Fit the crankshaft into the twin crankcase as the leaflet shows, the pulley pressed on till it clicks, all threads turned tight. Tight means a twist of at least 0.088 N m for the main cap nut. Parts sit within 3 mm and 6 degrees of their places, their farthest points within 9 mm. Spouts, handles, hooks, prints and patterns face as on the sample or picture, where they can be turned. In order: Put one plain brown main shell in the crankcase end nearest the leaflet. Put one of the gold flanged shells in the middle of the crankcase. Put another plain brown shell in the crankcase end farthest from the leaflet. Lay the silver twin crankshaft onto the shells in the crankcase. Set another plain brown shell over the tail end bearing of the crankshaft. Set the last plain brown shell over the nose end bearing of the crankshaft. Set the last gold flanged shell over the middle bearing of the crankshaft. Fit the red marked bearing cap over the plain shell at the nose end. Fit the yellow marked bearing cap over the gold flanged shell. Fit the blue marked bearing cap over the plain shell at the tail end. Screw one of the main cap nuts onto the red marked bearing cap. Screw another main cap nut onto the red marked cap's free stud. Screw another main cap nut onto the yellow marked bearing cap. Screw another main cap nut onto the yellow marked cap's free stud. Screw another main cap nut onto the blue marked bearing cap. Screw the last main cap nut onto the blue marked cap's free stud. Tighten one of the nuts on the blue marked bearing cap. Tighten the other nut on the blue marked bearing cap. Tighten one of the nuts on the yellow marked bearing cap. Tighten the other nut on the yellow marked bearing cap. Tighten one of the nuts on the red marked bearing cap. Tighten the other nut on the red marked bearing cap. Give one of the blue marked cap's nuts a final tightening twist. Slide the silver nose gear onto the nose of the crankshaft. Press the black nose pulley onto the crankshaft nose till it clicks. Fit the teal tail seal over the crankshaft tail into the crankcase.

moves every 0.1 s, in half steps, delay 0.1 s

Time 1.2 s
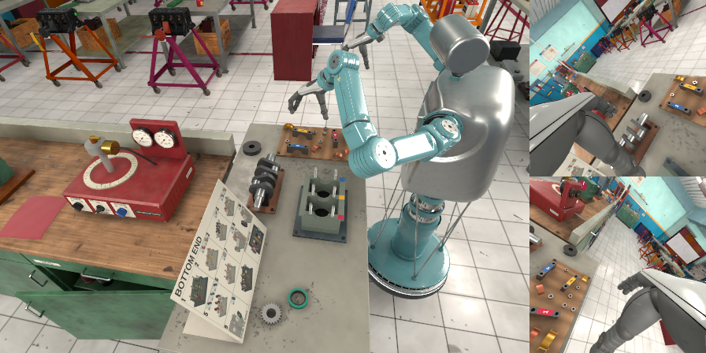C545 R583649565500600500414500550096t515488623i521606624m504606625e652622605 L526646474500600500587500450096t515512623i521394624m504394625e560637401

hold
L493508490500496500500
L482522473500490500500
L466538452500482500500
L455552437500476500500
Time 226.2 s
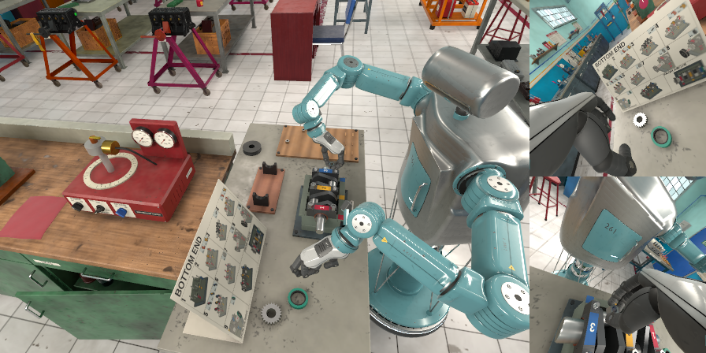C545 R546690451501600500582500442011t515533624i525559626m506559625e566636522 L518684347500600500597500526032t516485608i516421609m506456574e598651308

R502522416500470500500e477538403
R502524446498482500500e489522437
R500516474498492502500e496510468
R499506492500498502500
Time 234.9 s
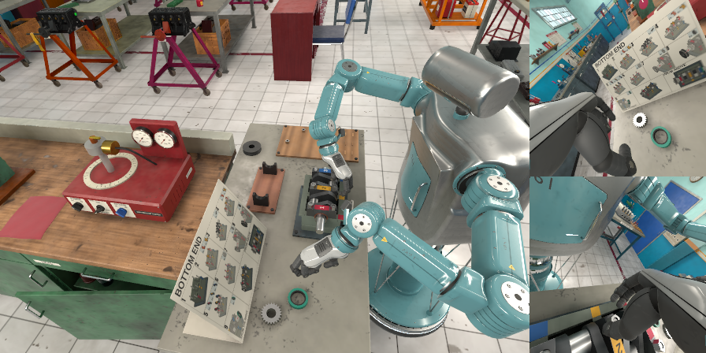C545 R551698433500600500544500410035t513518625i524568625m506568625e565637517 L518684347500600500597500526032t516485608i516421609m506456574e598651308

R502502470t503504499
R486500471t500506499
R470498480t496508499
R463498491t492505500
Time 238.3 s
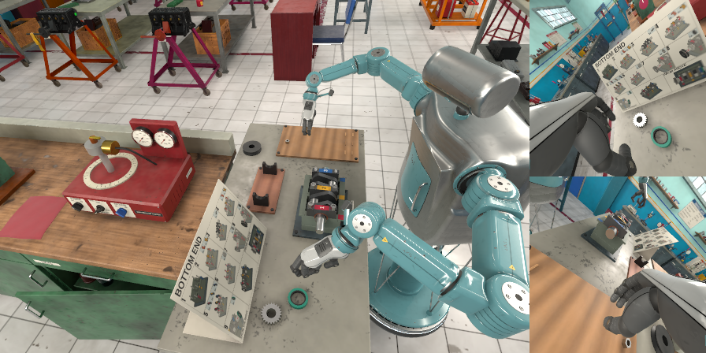C545 R534713542500600500460500409026t515526624i524567625m506568625e609650568 L518684347500600500597500526032t516485608i516421609m506456574e598651308

R488548607502524500500e483516493
R490540583502518500500
R492528555502512502500
R496514528502508502500
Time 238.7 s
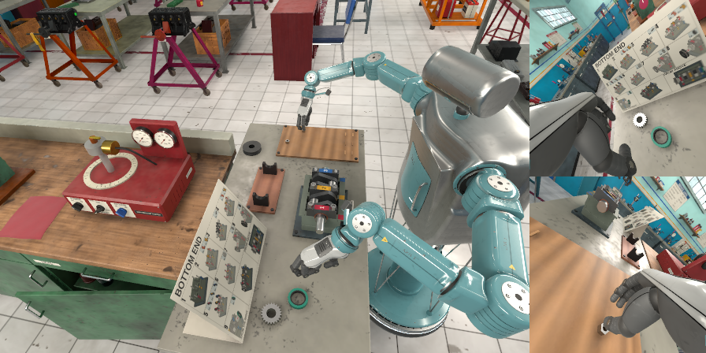C545 R532723563500600499445500417026t515526624i524567625m506568625e606654567 L518684347500600500597500526032t516485608i516421609m506456574e598650308

hold
hold
hold
hold
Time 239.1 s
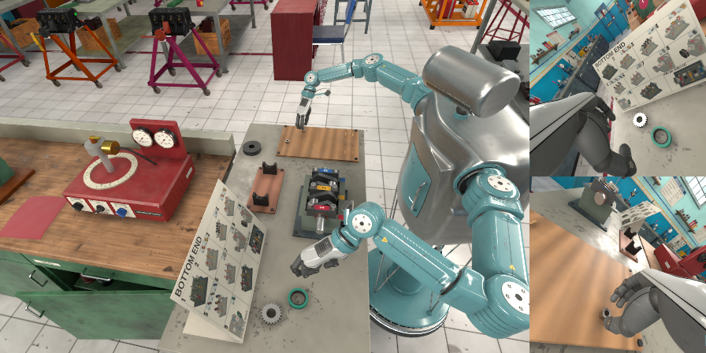C545 R531725567500600500442500419026t515526624i524567625m506568625e606655567 L518684347500600500597500526032t516485608i516421609m506456574e598651308

R500514500500498498500
R498528500
R498532498
R500526500t500502500i500499500m500498500
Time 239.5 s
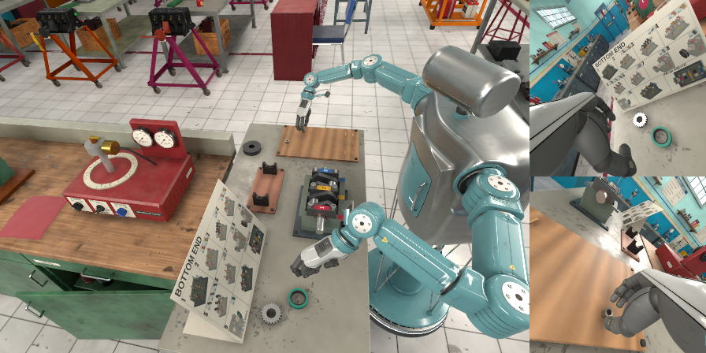C545 R531728567501600500443500418026t515526624i524567625m506568625e604657566 L518684347500600500597500526032t516485608i516421609m506456574e598650308

R500514500t500504500i500497500m500496500
R500506500t500504500
Rt500504500i500497500m500496500
Rt500504500i500497500m500496500
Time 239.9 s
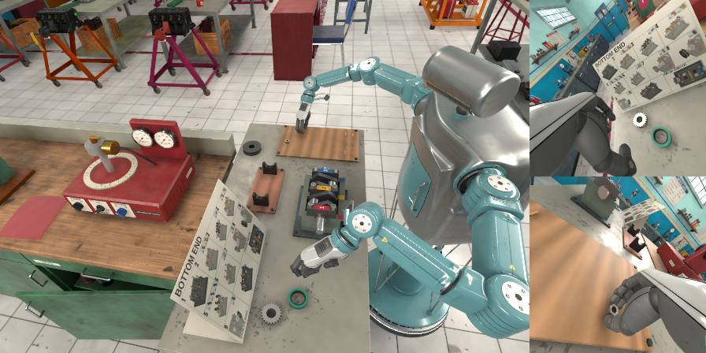C545 R531731567500600500443500418021t515529624i524565625m506565625e603659565 L518684347500600500597500526032t516485608i516421609m506456574e598650308

R500502500t500504500i500497500m500496500
Rt500504500i500497500m500496500
Rt500505500i500496500m500496500
Rt500501500m500500501
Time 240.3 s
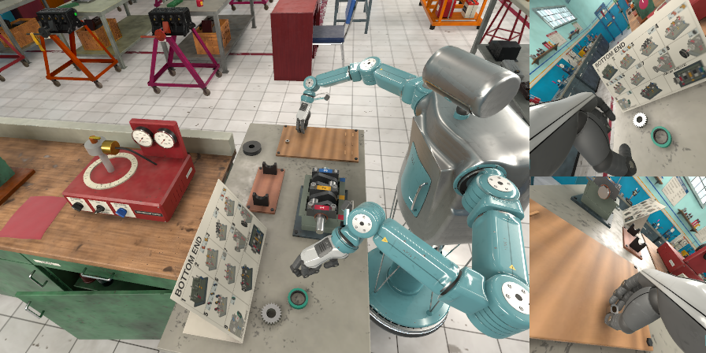C545 R531731567500600500443500418015t515532625i524562625m506561625e603658565 L518684347500600500597500526032t516485608i516421609m506456574e598650308

Rt500502499i500501500m500499500
Rt500506498i499499500m500498499
Rt501511497i499498499m500496498
Rt501512497i499495499m500495498
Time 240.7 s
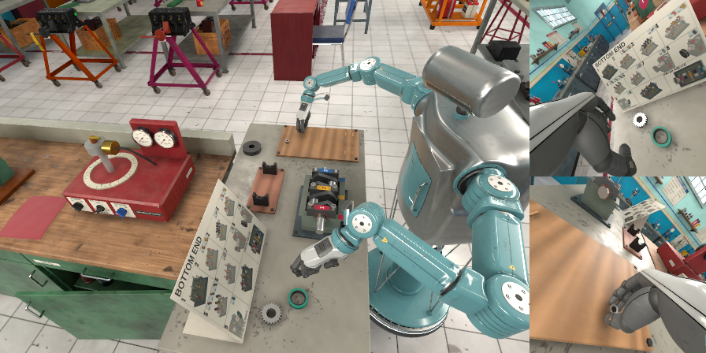C545 R531731567500600500443500418013t515532624i524562625m506559625e603658565 L518684347500600500597500526032t516485608i516421609m506456574e598651308

Rt501510497i499495498
Ri499494498
R500500500
R500490498
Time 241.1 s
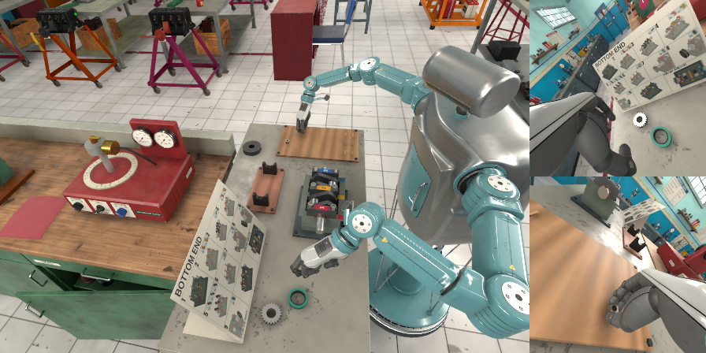C545 R531731567500600500443500418011t515534624i524561625m506558625e603659565 L518684347500600500597500526032t516485608i516421609m506456574e598651308

R499478492t501508498i499495499
R500468472500498500500t501506499i499496499m500497499
R500464450500496500500
R500456424500494500500
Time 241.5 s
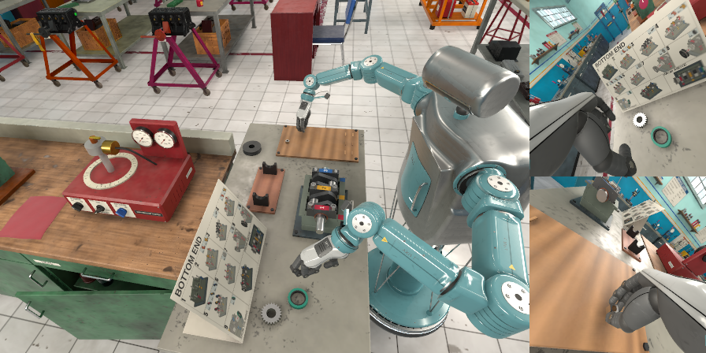C545 R531727564501600500443500418011t515534624i524561625m507558625e605657566 L518684347500600500597500526032t516485608i516421609m506456574e598651308

R501450406500492500500t501507498
R502446396498490500500
R502446392498490500500t501508498
R502448392500490500500t501509497i500495498
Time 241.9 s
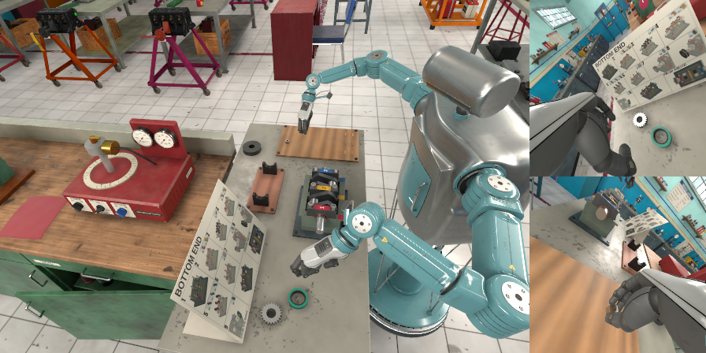C545 R531717546501600500448501415011t515534624i523561625m507558625e609652568 L518684347500600500597500526032t516485608i516421609m506456574e598650308

R502450392500490500500t501510497m499496498e485472493
R502452392498490500500t501506498i500496499m499497499
R500452390498490500500
R502454390498490500500m500498499
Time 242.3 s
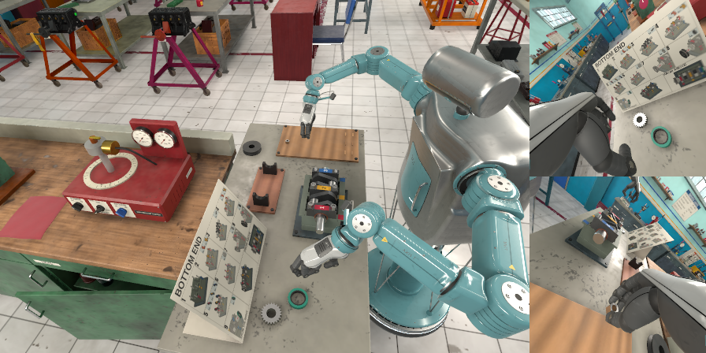C545 R532706522500600501454501411010t515535624i524562625m506558625e607647567 L518684347500600500597500526032t516485608i516421609m506456574e598650308

R502456390498490500500e456470475
R502460388500490500500e454464467
R502462386500490500500e449464462
R502468386498490500500e445468454
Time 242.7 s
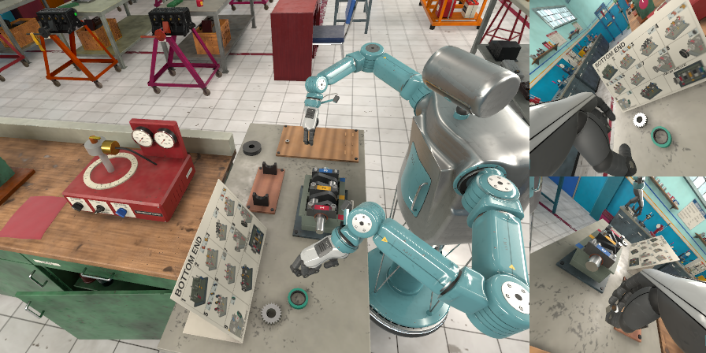C545 R532698502500600500460500408011t515534624i524561625m506558625e597641561 L518684347500600500597500526032t516485608i516421609m506456574e598651308

R502472386498490500500e444468448
R502484388498492500500e444476444
R500498394500492500500e446480440
R500512420500492500500e456490449
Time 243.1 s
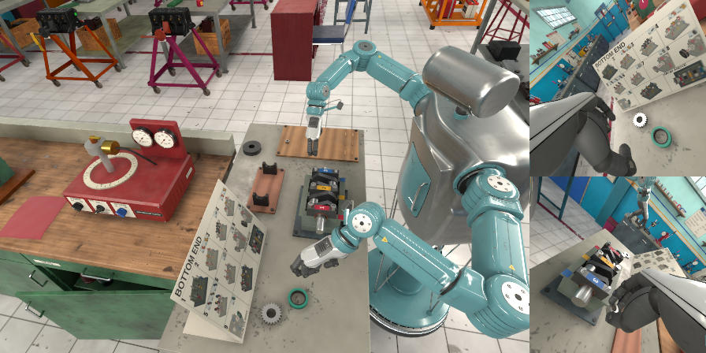C545 R532691477500600500467500406011t515534624i524561625m506558625e585634550 L518684347500600500597500526032t516485608i516421609m506456574e598651308

R500518448
R502514476498498500500
hold
hold
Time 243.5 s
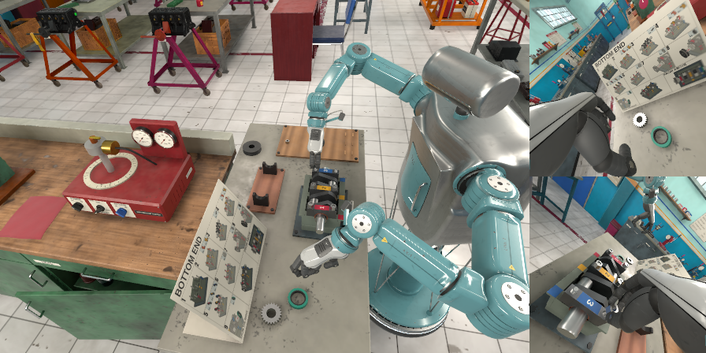C545 R533694461501600500471501404011t515534624i524561625m506558625e578633542 L518684347500600500597500526032t516485608i516421609m506456574e598651308

Ri498495498
hold
hold
R498504504
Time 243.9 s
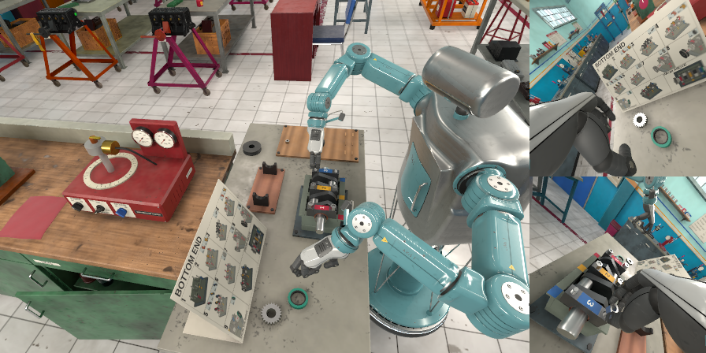C545 R533694461500600500471500404011t515534624i523561625m506558625e578633542 L518684347500600500597500526032t516485608i516421609m506456574e598651308

R496510506500500502500
R496512504
R500512502500502500500
R500510500500506500500
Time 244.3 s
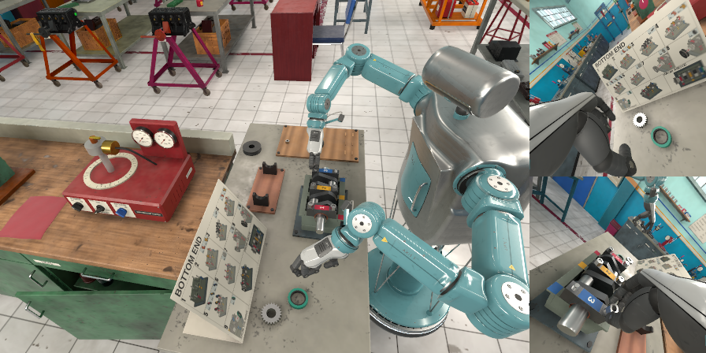C545 R532696462500600500471500404011t515534624i523561625m506558625e579634542 L518684347500600500597500526032t516485608i516421609m506456574e598651308

R500508500500514500500
R500502500500526500500
R502500502500540500500e514454493
R502498502500550500500
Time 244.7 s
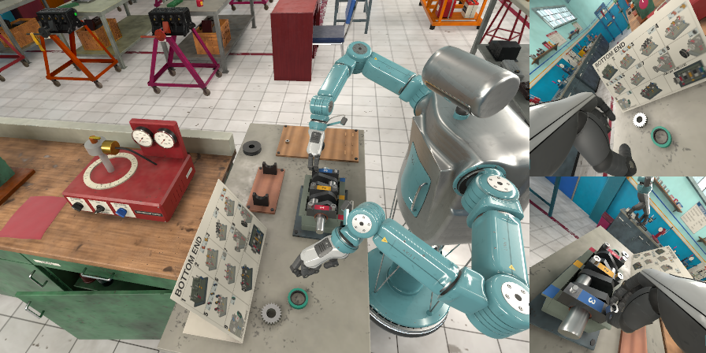C545 R532697462500600500457500410011t515534624i523562625m506558625e579632542 L518684347500600500597500526032t516485608i516421609m506456574e598651308

R502498502500556500500t501508498i499494498
R502500500500556500500i499493498m500497499e505468484
R502498500500550500500t501508498e496504496
R500498500498538500500
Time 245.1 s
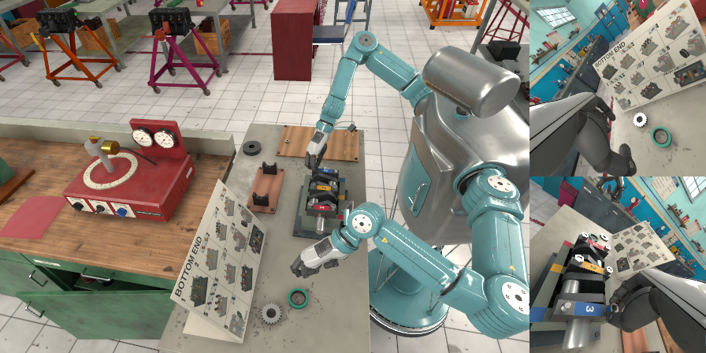C545 R533697462500600500426500433010t514535624i523561625m506558625e581622539 L518684347500600500597500526032t516485608i516421609m506456574e598651308

R500498500500524502500t502508498
R500498500500512502500t502506498m500498499
R500498500500506500500i499494498
Rt502505499
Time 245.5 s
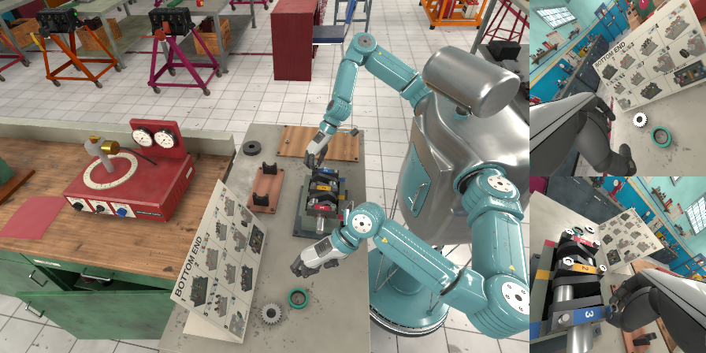C545 R533697462499600500416499445010t515534624i523561625m506558625e581623538 L518684347500600500597500526032t516485608i516421609m506456574e598651308

Rt501506498
Rt501508498
Rt502509498i499493498
Rt501507498i499494498
Rt501503499i500498499m500499499
R498498498t500499500i500501500m500501500
R496498496t500498500i500501500
R494498494t500498500i500502500m500502500
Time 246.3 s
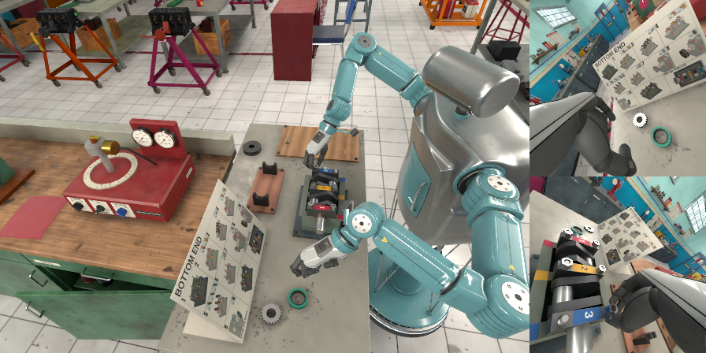C545 R532697462500600500416500446012t515533624i524562625m506558625e580623538 L518684347500600500597500526032t516485608i516421609m506456574e598651308

R493498492t500499499i500503500m500503500
R493498490t500497499i500505500m500506500
R495500482t501496499i500506500m500508500
R496500472i500503500
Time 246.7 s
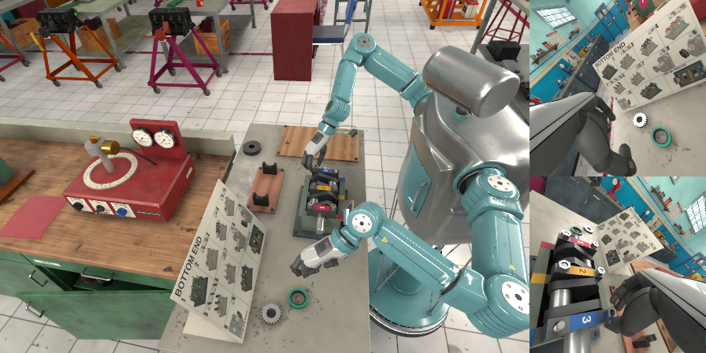C545 R531697460500600500416500446024t513525625i524566625m506562625e579623537 L518684347500600500597500526032t516485608i516421609m506456574e598651308

R490500469t503501500m500504501
R478500476m500502501
R481500485t501505499
Rt499505499
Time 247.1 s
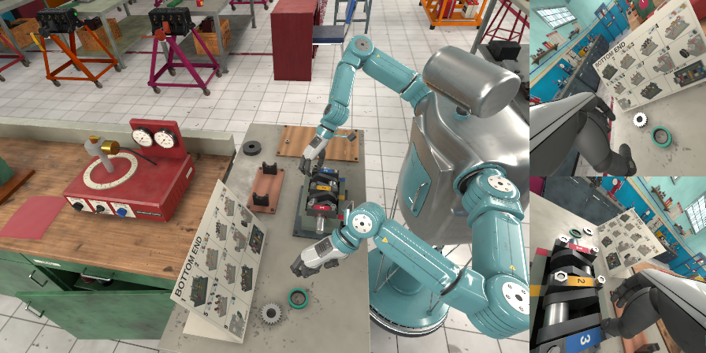C545 R528697455500600500416500446031t517522625i524568625m506568625e576623532 L518684347500600500597500526032t516485608i516421609m506456574e598651308

R498500500t498504499
hold
hold
R490502507t498501500
R479502514t497500501
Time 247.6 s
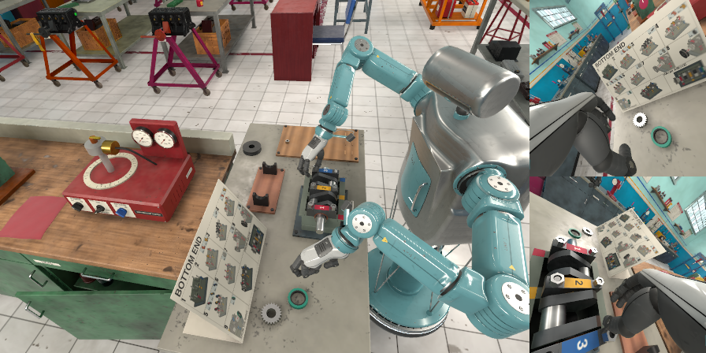C545 R528697454500600500416499446026t517527624i524568625m506568625e576623531 L518684347500600500597500526032t516485608i516421609m506456574e598651308

R480502524
R490502531t496497501
R508502529
R522500522t499495501
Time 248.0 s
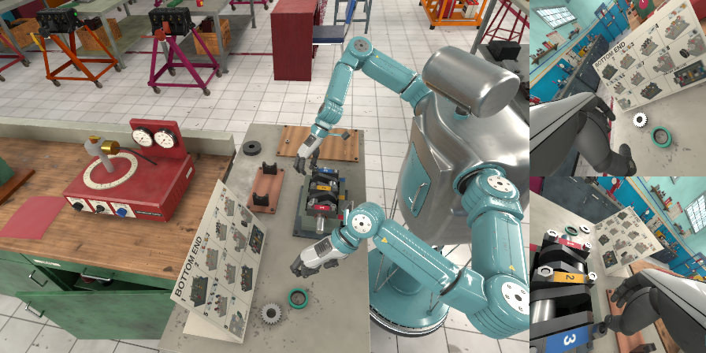C545 R524697459500600500416500446024t514529624i524568625m506568625e576624534 L518684347500600500597500526032t516485608i516421609m506456574e598651308

R529500508e513490511
R529500492t501495500
R522500478t502497500
R510500469t504499500
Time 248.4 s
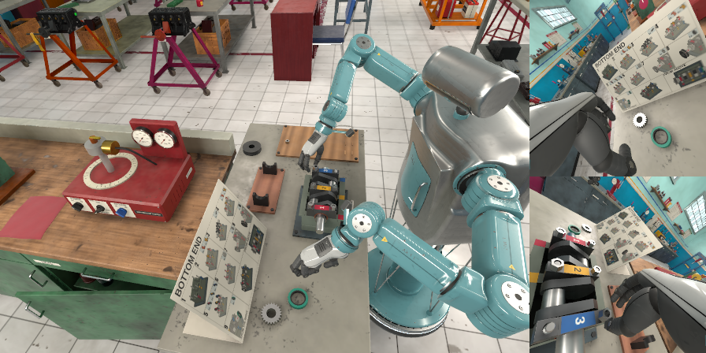C545 R530697461500600500416499446029t512524625i524568625m506568625e579623537 L518684347500600500597500526032t516485608i516421609m506456574e598651308

R492502471
R478500476t504503499
R469500490t502505499
R469500508t500506499
